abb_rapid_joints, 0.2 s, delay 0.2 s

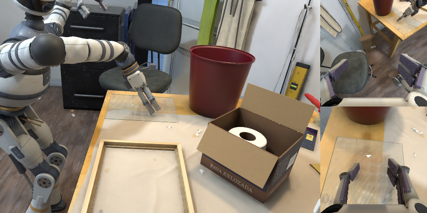R joints -40 136 -118 107 -105 -64 -118, 540 -211 23, 56 -4 -83, 6 -99 9, 74. L joints 33 103 -122 125 129 94 21, 259 257 270, 62 -28 -73, -54 -83 -14, 120. Torso joints 389. Camera 484 -1117 465, 8 89 -44, 99 -5 9
T_ROB_R: MoveAbsJ [-40.1,135.5,-117.6,107.4,-104.6,-64.1,-118.1], vmax, fine, tool0;
T_ROB_R: g_MoveTo 73.7;
T_ROB_L: MoveAbsJ [33.5,103.4,-121.8,125.4,128.8,93.8,20.9], vmax, fine, tool0;
T_ROB_L: g_MoveTo 120.0;
Set_torso [389.4];

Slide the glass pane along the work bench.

T_ROB_R: MoveAbsJ [-39.5,134.3,-117.9,110.0,-105.1,-64.4,-116.7], vmax, fine, tool0;
T_ROB_R: g_MoveTo 72.8;
T_ROB_L: MoveAbsJ [33.6,103.6,-121.7,125.3,128.9,93.8,20.9], vmax, fine, tool0;
